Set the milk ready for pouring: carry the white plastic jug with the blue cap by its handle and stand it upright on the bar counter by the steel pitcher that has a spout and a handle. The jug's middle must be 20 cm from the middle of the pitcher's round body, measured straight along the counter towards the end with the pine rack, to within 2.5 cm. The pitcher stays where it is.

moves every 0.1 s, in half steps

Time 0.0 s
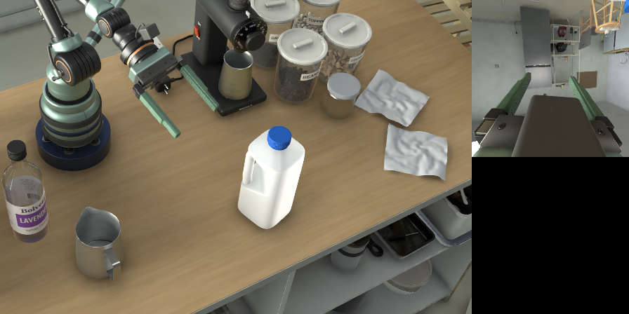C550 R506760491567531432573488567080

R500500500500500500460
R501508504509502496460
R506518511523504490460
R510534520541510482468
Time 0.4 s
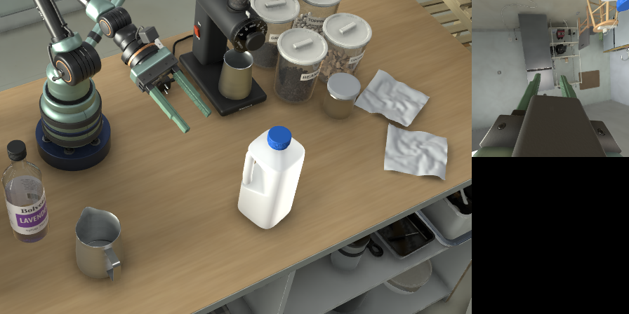C550 R507763493567535434574477563040

R512546526558516474500
R515558534570524470500
R517566540579530469500
R520570543583536471500
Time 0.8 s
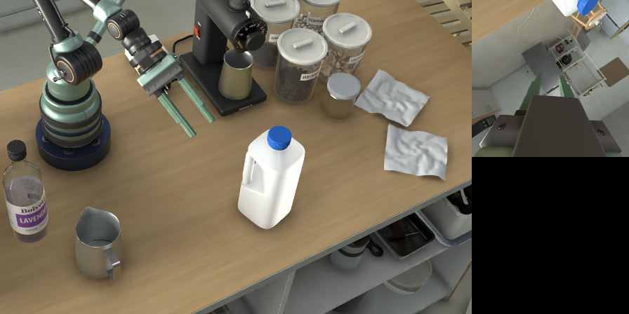C550 R510776500565552445573436525034

R520570543584542475500
R518568544582546479500
R516568545580552483500
R516570545578556487500
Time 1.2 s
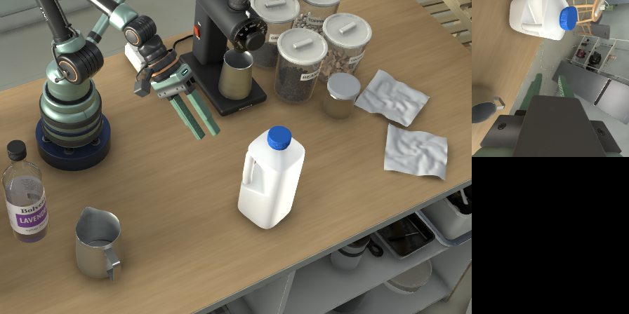C550 R514790509557572460559430460034

R516570545573562491500
R516568545571566495500
R516568545567570500500
R515572546562574503500
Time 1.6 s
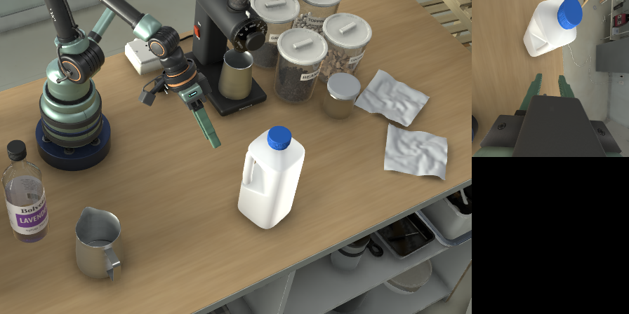C550 R517805518543587476524463410034

R515570546558576507500
R514564545550574510500
R513554538538568511500
R510544530528554511500
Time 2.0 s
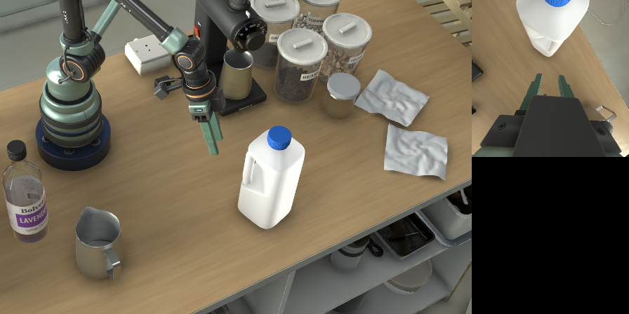C550 R520817525529595487481493402034

R507530522519538508500
R504518515511524504500
hold
hold
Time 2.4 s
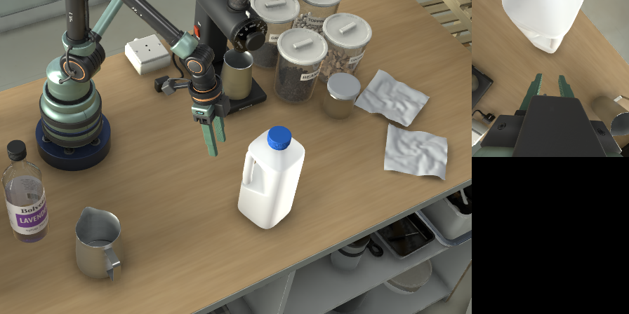C550 R520821528523597491462500407034

hold
R517512492500500500500
R534526485
R551540474
R562548469500502500500
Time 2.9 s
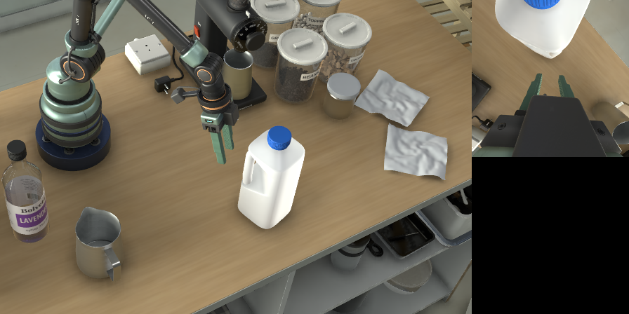C550 R527826525522597491462500407034

R557546470
R548538477
R535526484
R524518489
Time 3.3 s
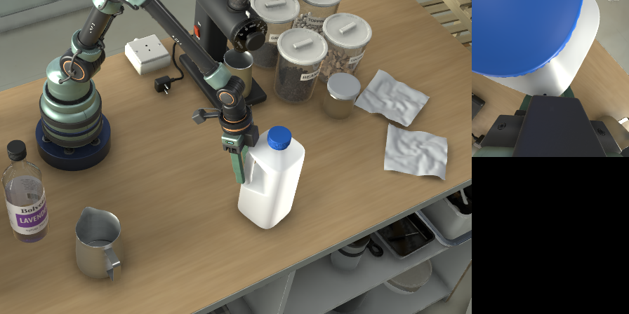C550 R537834520522597491461500408034

R514510495
hold
R500500500
hold
R500500500500500500466
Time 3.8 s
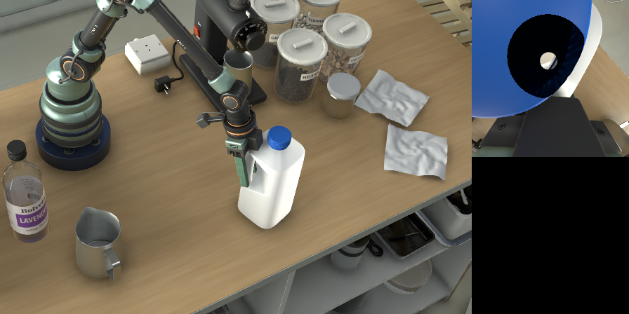C550 R539836519522597491461500408034

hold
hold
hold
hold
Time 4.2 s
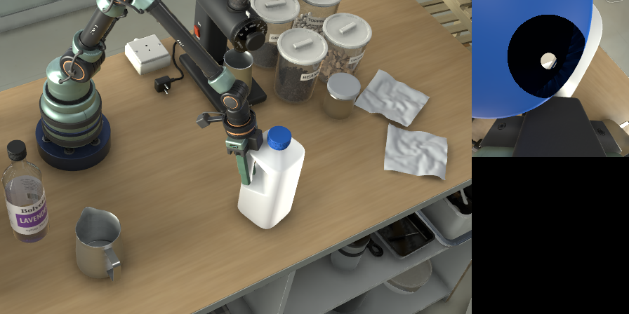C550 R539836519522597491461500408021

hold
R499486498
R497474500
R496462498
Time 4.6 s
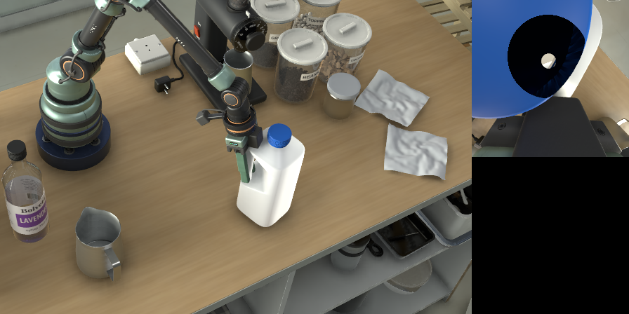C550 R538833519522597491461500408022

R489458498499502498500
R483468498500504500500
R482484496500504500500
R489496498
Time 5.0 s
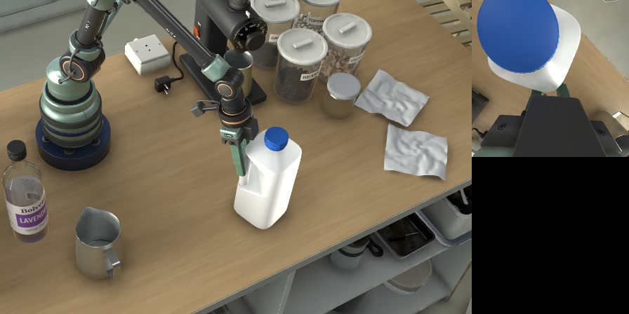C550 R535827519522597490460500409023

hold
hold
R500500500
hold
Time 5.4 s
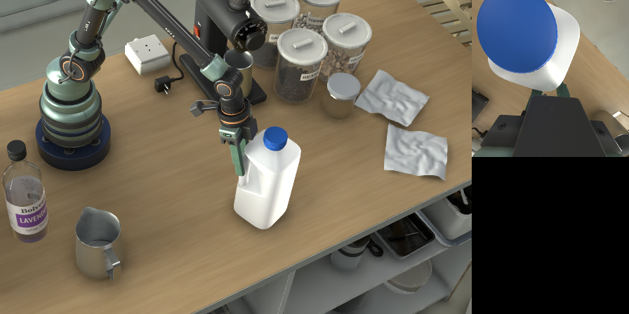C550 R535827519522597490460500409023

hold
hold
R502504499500500500514
R502512499
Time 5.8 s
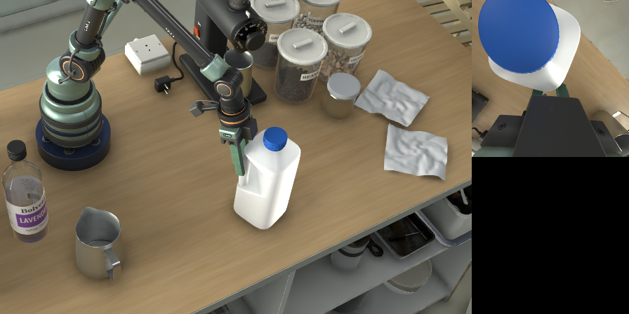C550 R535827519522597490460500408021

R506528498
R509540498
R509538498499500498500
R506528498
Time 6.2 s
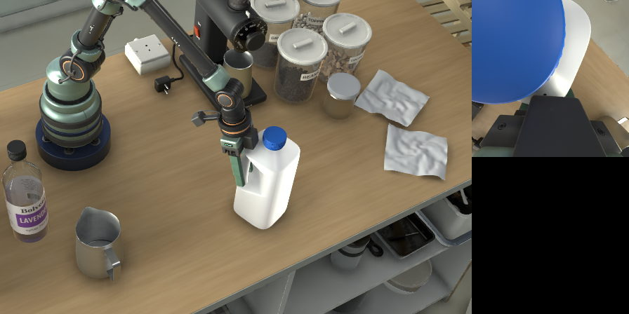C550 R537835518523597490460500408034

R502514499
hold
R500500500
hold
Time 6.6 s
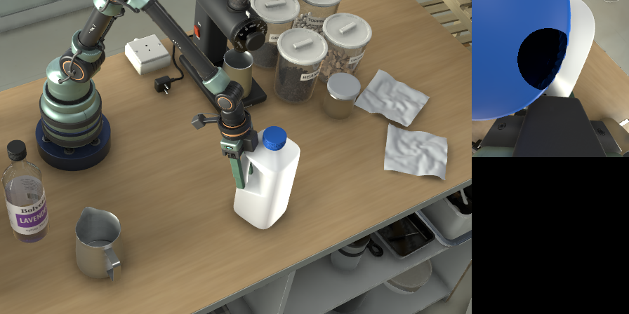C550 R537836518523597490460500408034

R500500500500500500466
hold
hold
hold
